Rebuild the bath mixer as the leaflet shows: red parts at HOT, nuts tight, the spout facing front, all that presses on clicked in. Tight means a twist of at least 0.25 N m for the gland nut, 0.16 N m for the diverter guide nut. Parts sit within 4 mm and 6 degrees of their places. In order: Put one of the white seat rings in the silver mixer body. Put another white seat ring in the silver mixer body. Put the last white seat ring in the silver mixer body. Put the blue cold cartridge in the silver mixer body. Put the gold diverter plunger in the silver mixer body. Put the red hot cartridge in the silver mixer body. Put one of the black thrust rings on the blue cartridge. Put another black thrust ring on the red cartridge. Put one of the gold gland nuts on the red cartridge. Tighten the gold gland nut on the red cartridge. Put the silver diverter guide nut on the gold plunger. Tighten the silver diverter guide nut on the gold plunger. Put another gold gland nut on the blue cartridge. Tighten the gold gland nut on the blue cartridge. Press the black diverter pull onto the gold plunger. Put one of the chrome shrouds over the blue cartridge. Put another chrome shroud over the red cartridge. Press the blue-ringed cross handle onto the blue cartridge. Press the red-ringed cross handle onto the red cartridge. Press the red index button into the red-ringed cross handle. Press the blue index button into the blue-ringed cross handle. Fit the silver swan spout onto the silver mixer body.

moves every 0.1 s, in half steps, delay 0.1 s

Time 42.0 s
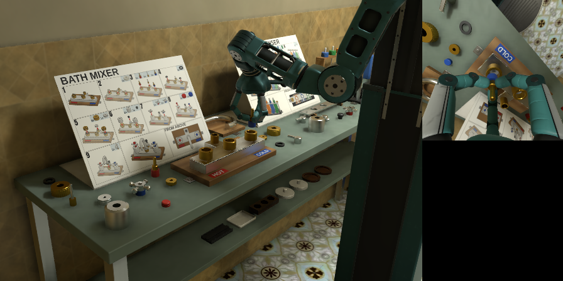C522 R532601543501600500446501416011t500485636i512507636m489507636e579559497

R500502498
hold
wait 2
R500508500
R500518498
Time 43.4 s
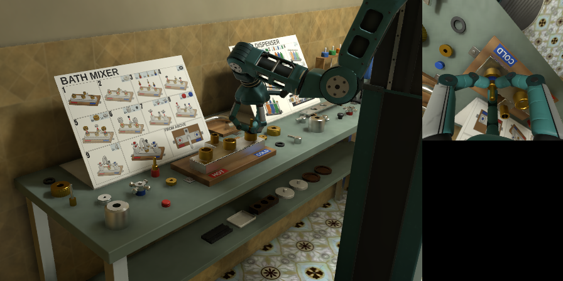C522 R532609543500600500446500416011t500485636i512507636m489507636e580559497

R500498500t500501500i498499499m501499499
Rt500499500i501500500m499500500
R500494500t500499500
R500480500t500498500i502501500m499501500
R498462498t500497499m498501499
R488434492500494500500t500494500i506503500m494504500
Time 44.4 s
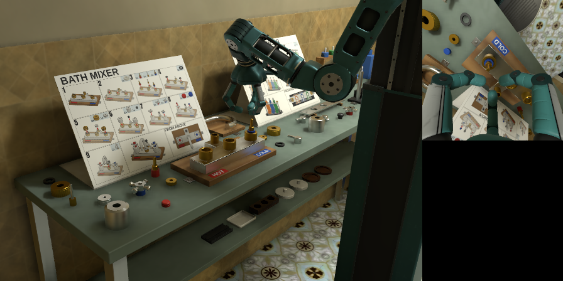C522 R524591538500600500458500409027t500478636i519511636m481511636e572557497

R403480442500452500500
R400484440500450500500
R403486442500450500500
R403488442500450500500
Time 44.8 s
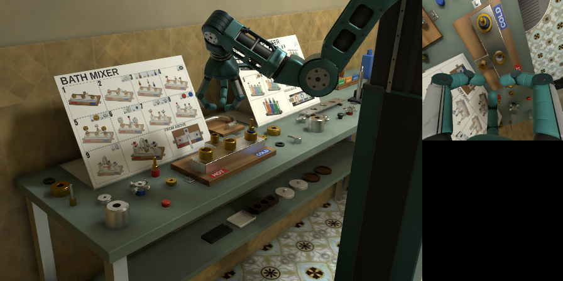C522 R504586526501600501492501400028t500477636i519511637m481511636e561552494

R403488442498452502500
R403488442498452502500
R403488442498452502500
R402486440500450502500
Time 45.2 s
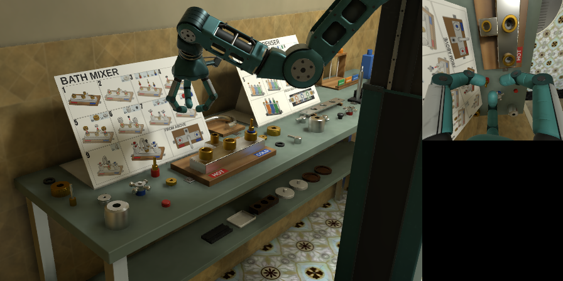C522 R483584514501600501528500404028t500477636i519511637m481511636e549545490

R403486442500450502500
R403488444498452502500
R403488444498452502500
R410488447500454502500
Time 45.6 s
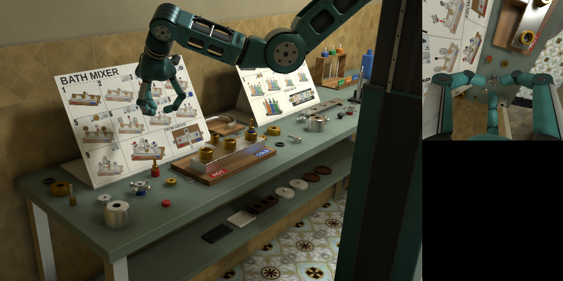C522 R463581501501600500560500420028t500477636i519511637m481511636e537533485

R421490453500460502500
R442492467498472502500
R464494481498482502500
R482498493
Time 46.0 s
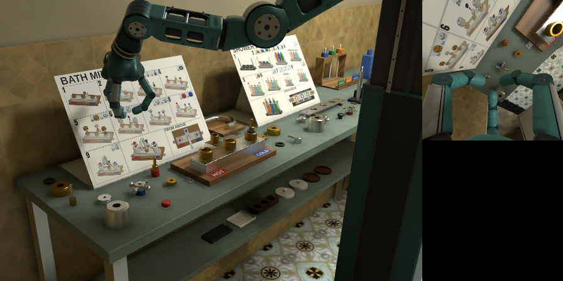C522 R448580492500600501578500437028t500477636i519511637m481511636e528521483

hold
R500500500500500500500
hold
R500500500
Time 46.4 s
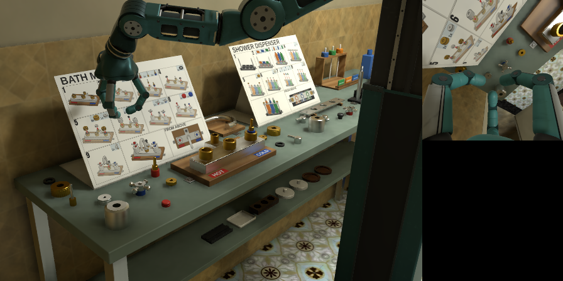C522 R447579492500600500579500439028t500477636i519511637m481511636e527520483

B501500500
B509500500
B523500499
B538500499
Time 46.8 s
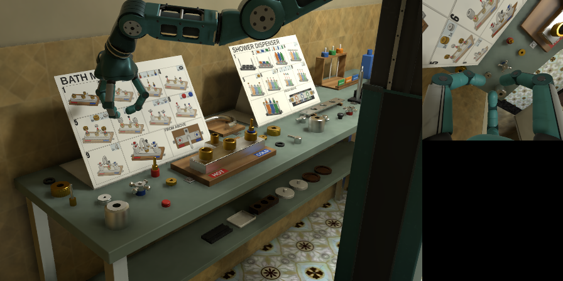C522 R446579491500600500579500439028t500477636i519511637m481511636e524520480

B550500498
B557500498
B557500497
B551500497
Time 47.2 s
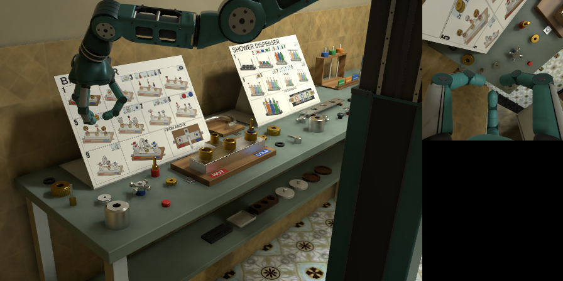C522 R430580476500600501579500439028t500477636i519511637m481511636e509520465

B539500498
B524500499
hold
hold
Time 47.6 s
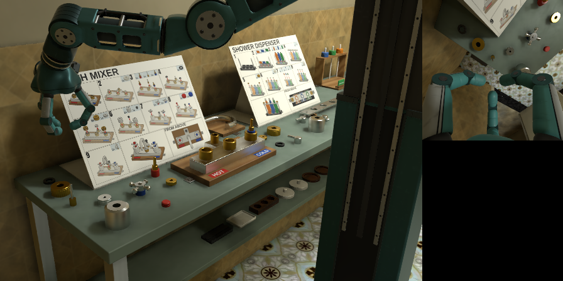C522 R420580466500600501579500439028t500477636i519511637m481511636e500520457

hold
hold
hold
hold
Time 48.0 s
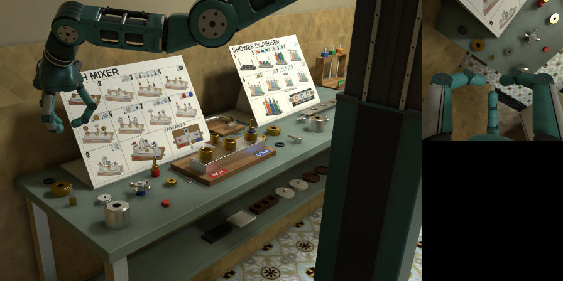C522 R421579467500600500579500438028t500477636i519511637m481511636e501520457

hold
hold
hold
R502500502
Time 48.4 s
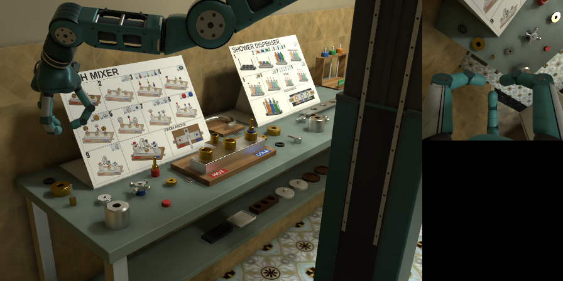C522 R421579467500600501579500439028t500477636i519511637m481511636e501520457

R500510498e500510500
R500526498e500524500
R500540498e500536500
R500550500e500540500
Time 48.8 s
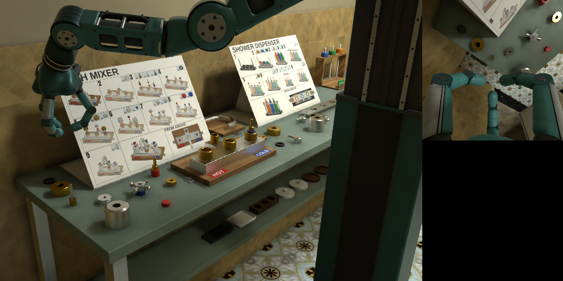C522 R421583467500600501579500439028t500477636i519511637m481511636e501524457

R500550500e498540500
R500544500e498540500
R500538500e500542500
R500540500e500542500
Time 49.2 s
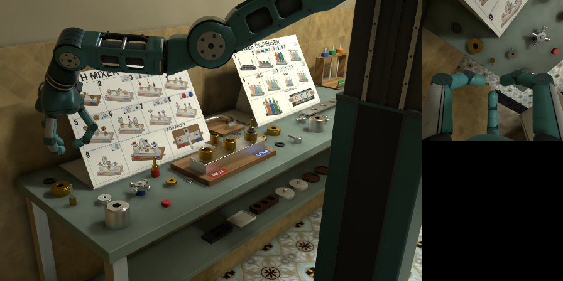C522 R421593467500600500579500439028t500477636i519511637m481511636e501533457

R500542500e500542500
R500540500e500542500
R500540500e500542500
R500540500e500542500
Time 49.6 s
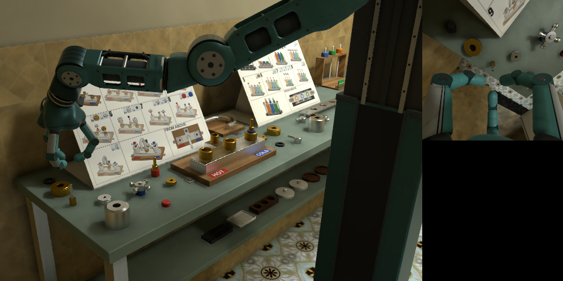C522 R421602467500600501579500439028t500477636i519511637m481511636e501542457

R500544500e500542500
R500540500e500544500
R500534500e500544500
R500520500e500534500
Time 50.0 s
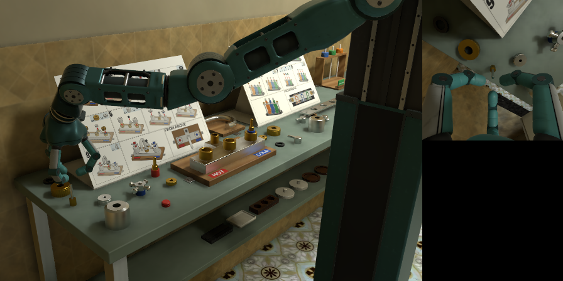C522 R421610467500600501579500439028t500477636i519511637m481511636e501551457

hold
hold
hold
hold
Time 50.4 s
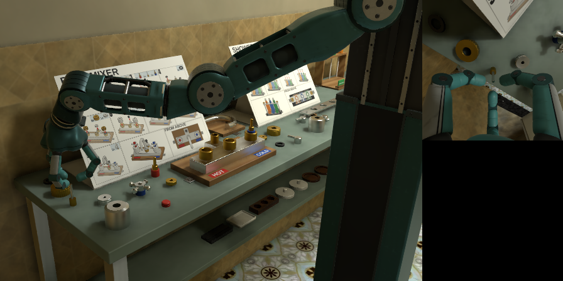C522 R421612467500600500579500439028t500477636i519511637m481511636e501553457

hold
R500498500t500501500i499500500
R502494500t500505498i494496497m506496497
Rt500502500i498499500m502499500
Rt500504498i495497497m506497497
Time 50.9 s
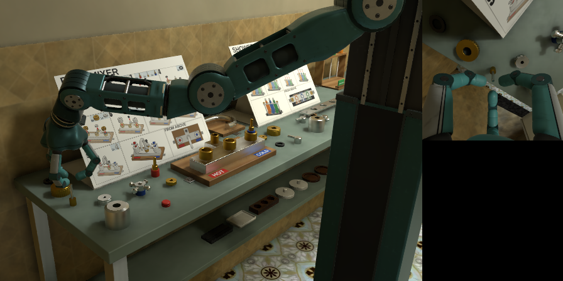C522 R421611467500600500579500439021t500481635i516509635m484509635e501553457

Rt500509495i488493492m512493492
Rt500501500i498499500m501499500
R500502500t500497503i504502504m496502504
R500510500498500500500
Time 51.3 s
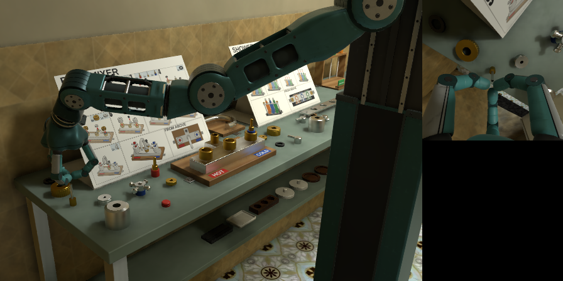C522 R421611467500600500579500439013t500483635i512507634m488507634e501553457

R500522500
R500534500
R498540500i501501500
R500534500
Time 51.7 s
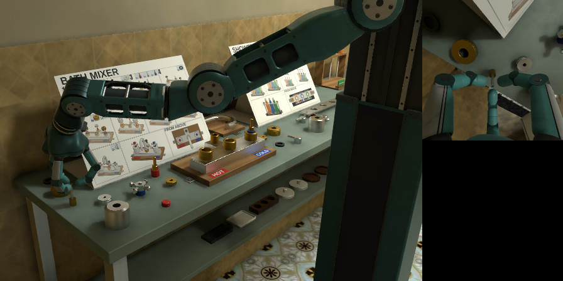C522 R421618467500600500579500439021t500481637i516509637m484509637e500552457

R500522500
R500510500
hold
hold
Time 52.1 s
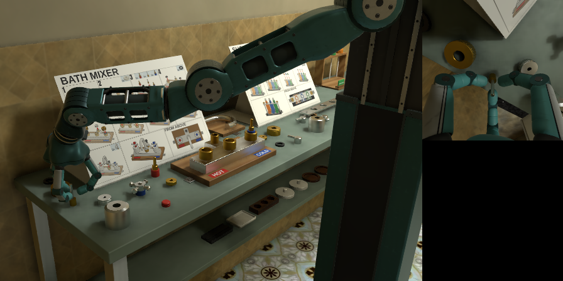C522 R421621467500600500579500439022t500480637i517510637m484509637e500551457

Rt500503500i497498500m503498500
Rt500505500i495497500m505497500
Rt500505500
Rt500505500i495497500m505497500
Rt500504500i495497500m505497500
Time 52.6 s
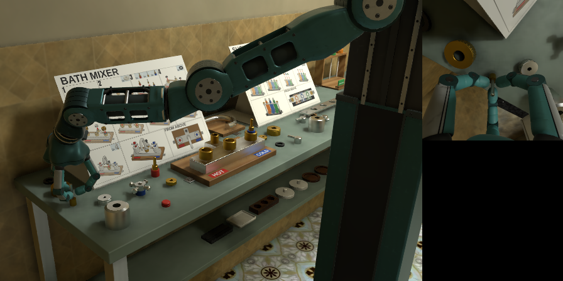C522 R421621467500600500579500439010t500486637i512507637m489506637e500551457

Rt500504500i495497500m505497500
Rt500505500i495497500m505497500
Rt500502500i499500499m501500499
Rt500501498i497498497m503498497
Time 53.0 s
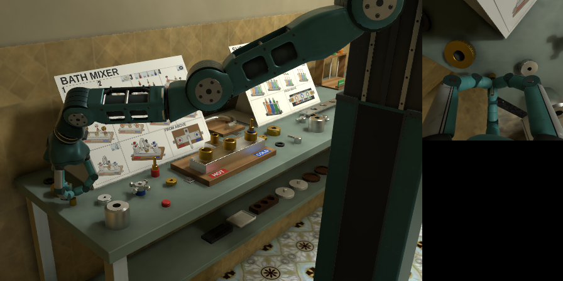C522 R421620467500600500579500439003t500490637i508505638m492505638e500551457

Rt500503496i494497494m506497494
R500498500t500504496i492496494m508496494
R502482502
R508466509
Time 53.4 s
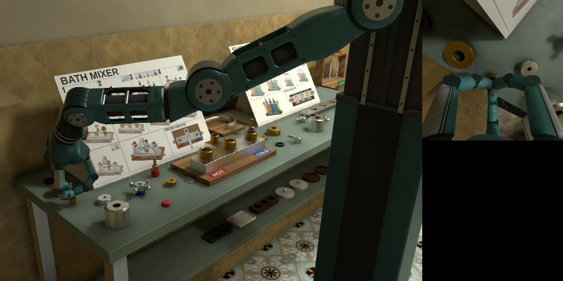C522 R421619467500600500579500439001t500490636i508505636m493504636e500552457

R527456523500504500500
R546452538500508500500
R563456551500510500500
R575466560500514498500
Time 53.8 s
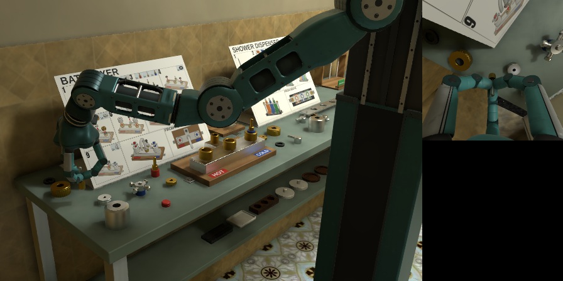C522 R429610474499600500576501435001t500490636i508505636m493504636e508564460

R583478567500516498500
R585484569500516498500
R586486571500514498500
R586488571500514498500
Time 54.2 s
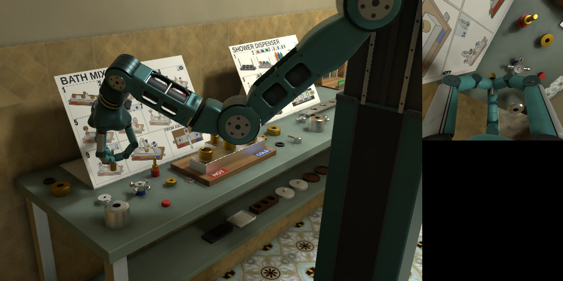C522 R447606488499600499568500427001t500490636i508505636m493504636e519574467

R586488571500516498500
R586488571502516498500
R586486571502516498500
R586486571500514498500
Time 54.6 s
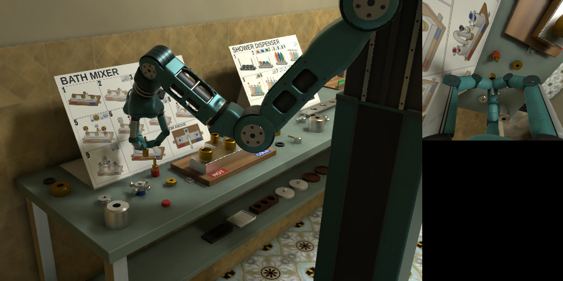C522 R465603502499600500560500420001t500490636i508505636m493504636e529581472

R586488571500514498500
R586488571500516500500
R585486569502516500500
R585486569502516498500
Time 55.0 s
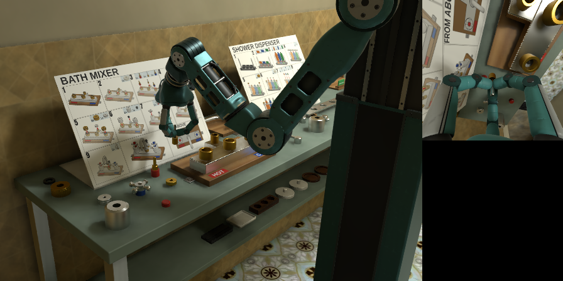C522 R482600517499600500551500414001t500490636i508505636m493504636e537584478

R583488569500514498500
R581490569500514498500
R573496561500514500500
R561500549500512500500
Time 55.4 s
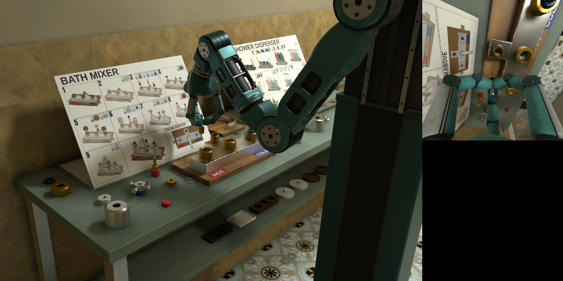C522 R499598531499600499541500409001t500490636i508505636m493504636e544585484

R541504533
R522506516502504498500
R507506505
R500504502
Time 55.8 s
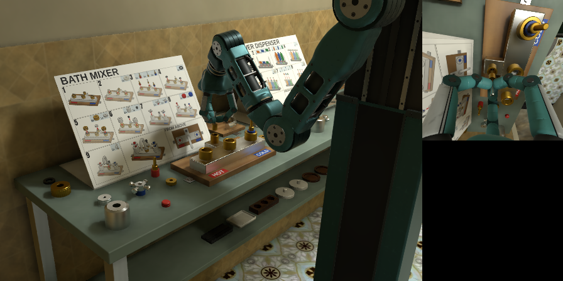C522 R505600536500600499538500407001t500490636i508505636m493504636e547586485

hold
hold
R500500500
R500506500504500497500
R500514500507500493500
